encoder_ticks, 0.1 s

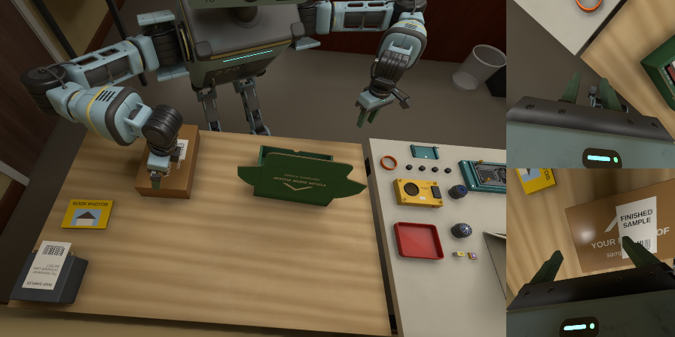R joints 147 63 -103 117 -81 108 -14, 434 -362 133, -11 -25 -96, -91 41 0, 110. L joints 146 63 -101 116 -84 89 -123, 487 311 128, 14 1 -99, 8 -100 0, 36. Torso joints 295. Base. Camera 852 -280 805, -42 22 -88, 37 93 5
3725,2768,877,3375,1124,3272,1890,110,3706,2764,900,3372,1089,3060,652,36,295,0,0,2048

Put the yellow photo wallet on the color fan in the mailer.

3730,2839,865,3321,1066,3284,1755,110,3706,2763,900,3371,1089,3061,652,36,295,0,0,2048
